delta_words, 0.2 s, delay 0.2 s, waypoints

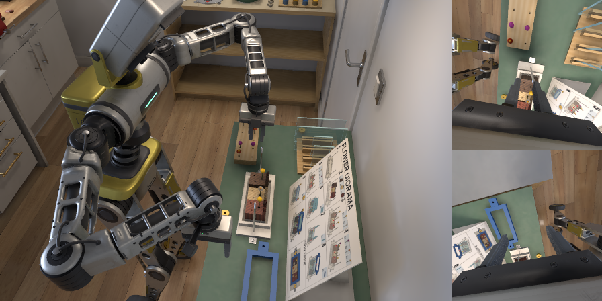R -60 831 491, 0 100 0, -99 0 16, 78. L 83 867 934, 0 100 -1, 98 0 -19, 25. Base. Camera 1065, -2 71 71, 100 2 0

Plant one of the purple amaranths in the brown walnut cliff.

R right 0 ccw 1 L down 5 away 63 cw 3 B499500500
